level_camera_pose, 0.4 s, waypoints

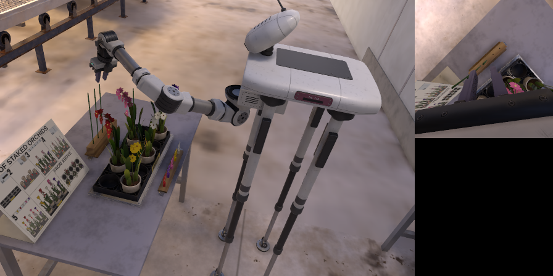R -400 727 1317, -26 94 23, 66 0 75, 26. Base. Camera 1107, 8 61 79, 99 -13 0
R400682579474594523566500575026 B500500500

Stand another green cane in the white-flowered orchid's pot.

R396697583474594523566500575026
